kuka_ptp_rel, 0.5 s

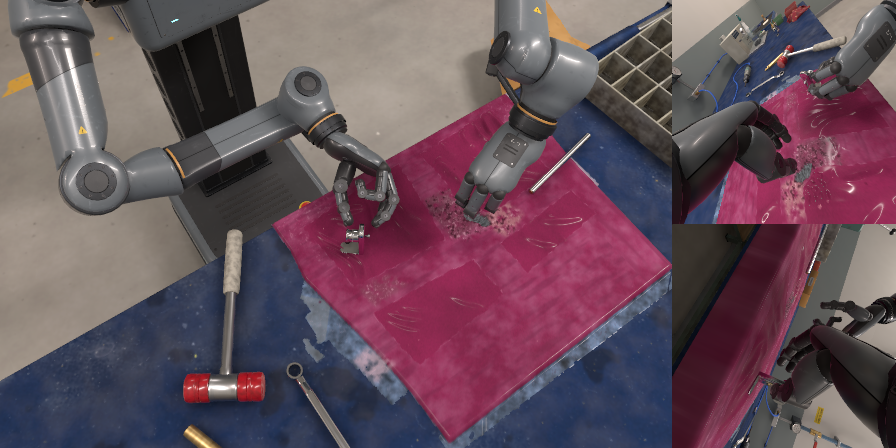R joints 53 31 -85 112 -19 -88 23, 539 22 41, 75 -54 -38, 58 81 0, 28, tips 17 24 123, 26 69 124, 6 69 125, -13 41 67. L joints 66 67 -59 94 109 -60 -35, 618 181 83, -1 0 -100, -34 94 0, 25, tips 17 -26 124, 25 -68 125, 6 -68 124, -13 -40 67. Torso joints 630. Camera 873 -242 862, -38 24 -89, 54 84 0

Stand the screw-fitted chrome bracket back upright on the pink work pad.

R: PTP_REL {A1 -0.34, A2 1.28, A3 0.02, A4 -1.90, A5 -0.37, A6 2.92, A7 0.77}
R: GRIP(28.0)
L: PTP_REL {A1 0.02, A2 -0.04, A3 -0.01, A4 -0.05, A5 -0.01, A6 -0.02, A7 0.00}
L: GRIP(25.1)
